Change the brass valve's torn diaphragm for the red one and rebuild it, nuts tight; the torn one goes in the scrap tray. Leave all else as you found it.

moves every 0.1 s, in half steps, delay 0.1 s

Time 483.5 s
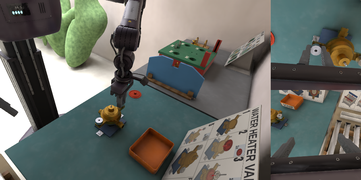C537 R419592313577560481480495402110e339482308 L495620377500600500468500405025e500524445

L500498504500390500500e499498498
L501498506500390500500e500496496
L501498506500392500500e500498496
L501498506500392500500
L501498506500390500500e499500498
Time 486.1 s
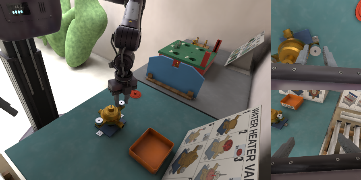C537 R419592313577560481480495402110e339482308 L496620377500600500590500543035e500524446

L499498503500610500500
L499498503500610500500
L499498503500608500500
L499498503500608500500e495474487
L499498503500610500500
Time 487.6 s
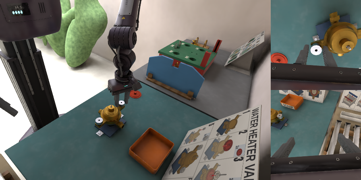C537 R419592313577560481480495402110e339482308 L495620377500600500410500456035e497508439

L500500500500610500500e500504496
L501500502500610500500e499498498
L499498503500610500500e499498498
L499498503500608500500e499496498
L499498503500608500500e500504496
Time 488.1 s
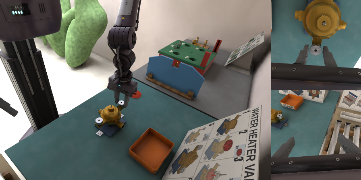C537 R419592313577560481480495402110e339482308 L496620377500600500418500557035e497507438

L499500503500602500500
L499500503500562500500
L499498503500522500500
hold
L501498502498498501465
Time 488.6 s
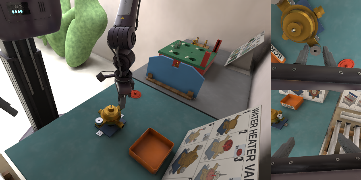C537 R419592313577560481480495402110e339482308 L495620377500600500473500596035e496506437

hold
L499500503500500500500
hold
hold
hold
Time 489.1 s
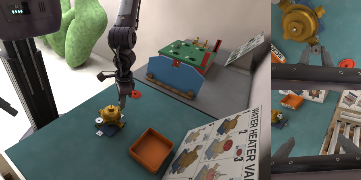C537 R419592313577560481480495402110e339482308 L496620377500600500473500596025e496506438

L498500505500492500500
L498500505500454500500
L498498505500412500500
L498500505500392500500
L498500505500390500500
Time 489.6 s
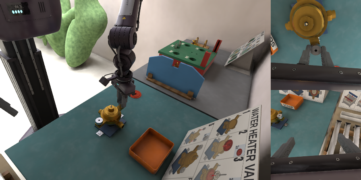C537 R419592313577560481480495402110e339482308 L496620377500600500434500575025e497509439

L497500504500390500500
L499500503500390500500
L499498503500390500500
L500498504500390500500
L500500504498390501500
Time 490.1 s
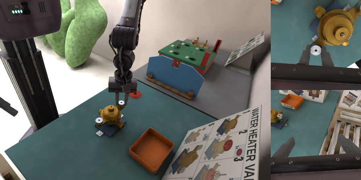C537 R419592313577560481480495402110e339482308 L495620377500600500402500480025e499517443

L500500504498390501500e503520505
L500500504500392500500
L500500504500390500500
L500498504500390500500
L500498504500390500500e499514503
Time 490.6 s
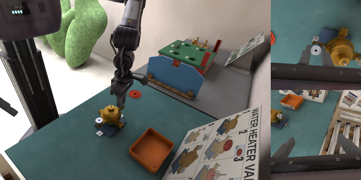C537 R419592313577560481480495402110e339482308 L495620377500600500468500405025e500523445

L500500504500390500500e499502498
L501500506500392500500e500494496
L501500506500392500500e500498496
L501500506500390500500e499506498
L501498506500390500500e499502498
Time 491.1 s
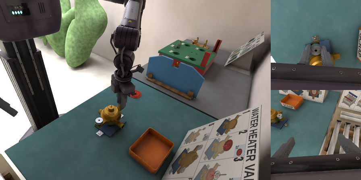C537 R419592313577560481480495402110e339482308 L495620376500600500566500425025e500525445

L501498506500390500500
L501500506500390500500e500498496
L501500506500390500500
L499500507500392500500e500494496
L499500507500392500500
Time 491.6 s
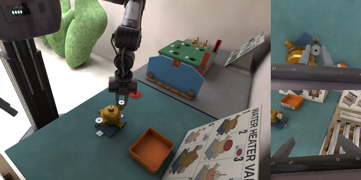C537 R419592313577560481480495402110e339482308 L496620376500600500598500520025e500526446

L499500507500390500500e499512498
L499498507500398500510
L499500507500436500500
hold
hold
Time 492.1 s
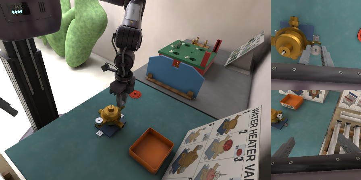C537 R419592313577560481480495402110e339482308 L496620376500600500554500584025e500528447

hold
hold
hold
L498498501500500500500
L498498501
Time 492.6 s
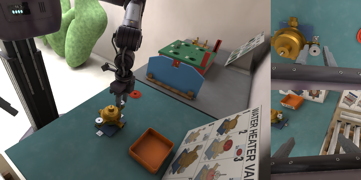C537 R419592313577560481480495402110e339482308 L496620377500600500554500584035e500528447

hold
hold
L499498503500546500500
L499498503500594500500e500482491
L501498502500608500500
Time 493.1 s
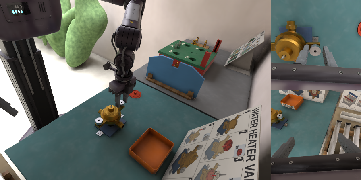C537 R419592313577560481480495402110e339482308 L496620377500600500572500569035e500527446

L499498503500610500500e499472489
L499500503500610500500
L499498503500608500500
L499498503500608500500
L499498503498608501500e497474490
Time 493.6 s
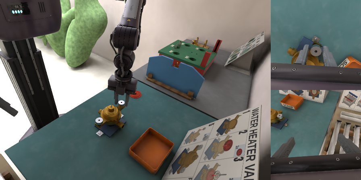C537 R419592313577560481480495402110e339482308 L496620377500600500596500472035e500521444

L499500503500610500500
L499498503500610500500
L499498503500608500500e495474485
L501498502498608501500
L501498502498610501500
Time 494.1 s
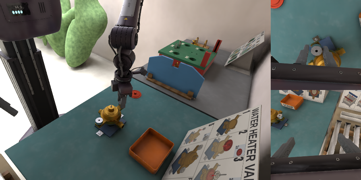C537 R419592313577560481480495402110e339482308 L495620377500600501524501403035e499513441

L499500503499610498500e491472482
L499500503499610498500
L499498503500608500500e496490493
L499498503500608500500e502504504
L499500503500610500500e501502502
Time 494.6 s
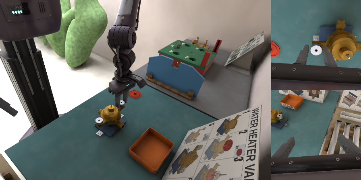C537 R419592313577560481480495402110e339482308 L495620377500600500428500431035e497507438

L502498504500610500500e500504496
L501498502500610500500e500504496
L499500503500608500500e498498496
L497500504500608500500e499502498
L499498503500610500500e500498500
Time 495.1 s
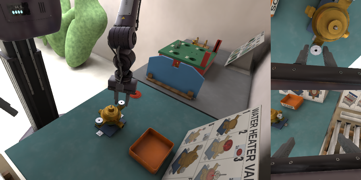C537 R419592313577560481480495402110e339482308 L496620377500600500404500528035e497507438

L499498503500610500500e499498498
L500498500500608500500
L498498501500602500500
L499498503500564500500
hold
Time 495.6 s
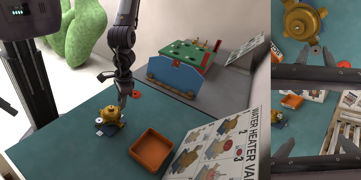C537 R419592313577560481480495402110e339482308 L496619377501600500469500595035e496504437

hold
L502498504500500500465
hold
L499500503
hold
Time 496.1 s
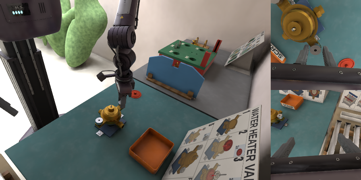C537 R419592313577560481480495402110e339482308 L496620377500600500473500596035e496504437

hold
hold
L498498505500492500500
L498498505500452500500
L498498505500412500500
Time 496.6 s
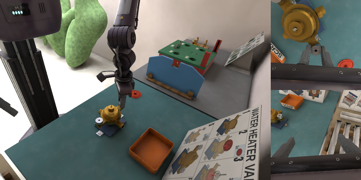C537 R419592313577560481480495402110e339482308 L496620377501600500466500594025e496504437

L498498505498394501500
L497498504498390501500
L497498504500388500500
L499498503500388500500
L499498503498390501500
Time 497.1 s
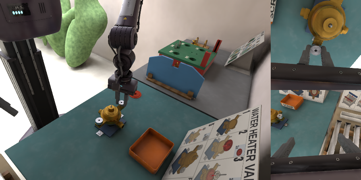C537 R419592313577560481480495402110e339482308 L496620377500600500402500522025e498512441

L500498504500390500500e504524507
L500498504500392500500
L500498504500392500500
L500498504500390500500
L500498504500390500500
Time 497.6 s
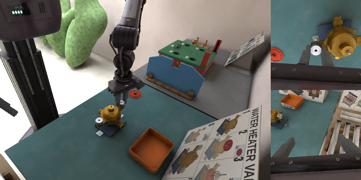C537 R419592313577560481480495402110e339482308 L495620377500600500432500427025e499519444

L500498504500390500500e500520504
L500498504500390500500
L500498504500390500500e499512498
L501498506500390500500e500502496
L501498506500390500500e500502496
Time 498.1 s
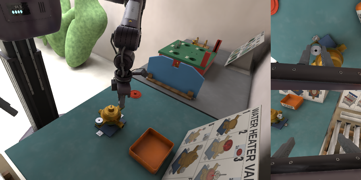C537 R419592313577560481480495402110e339482308 L495619376500600500530500405025e500525446

L501498506500390500500e500500496
L501498506500390500500
L501498506500392500500e499500498
L501498506500392500500e499498494
L501498506500390500500e500494491
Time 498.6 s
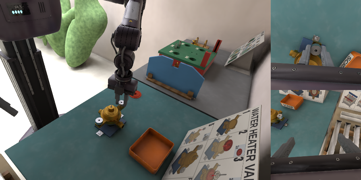C537 R419592313577560481480495402110e339482308 L495619376500600500598500478025e500525446

L499498507500390500500
L499498507500392500500e500500496
L499498507500390500500e499498494
L499498507500398500510
L499498507500436500500
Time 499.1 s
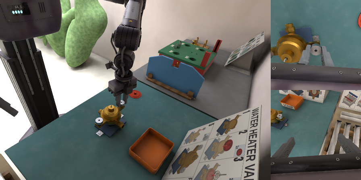C537 R419592313577560481480495402110e339482308 L496619376500600500568500573025e500525446

hold
hold
hold
hold
hold
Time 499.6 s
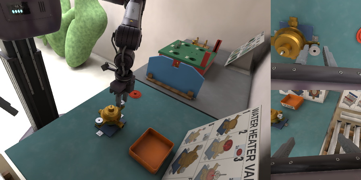C537 R419592314577560481480495402110e339482308 L496619377500600500554500584035e500526447

hold
L498500501500546500500e500486491
L498500501500592500500
L499498503500608500500
L499496503500610500500e497474490
